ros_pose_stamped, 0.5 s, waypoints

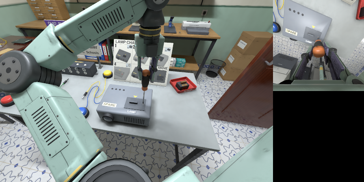R 521 -228 286, 0 1 -100, -29 -96 -1, 32. Base. Head -27 45. Camera 228 -37 541, 63 -32 -71, -45 -89 0
pose: {position: {x: 0.5213, y: -0.2284, z: 0.2858}, orientation: {x: -0.989, y: 0.145, z: -0.002, w: 0.004}}
gripper: {position: 0.0315}
base: {forward: 0.0000, left: 0.0000, turn_left: 0.000}
head: {pan: -0.470, tilt: 0.784}

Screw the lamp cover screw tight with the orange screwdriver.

pose: {position: {x: 0.5205, y: -0.2269, z: 0.2807}, orientation: {x: -0.737, y: 0.676, z: 0.002, w: 0.003}}
gripper: {position: 0.0003}
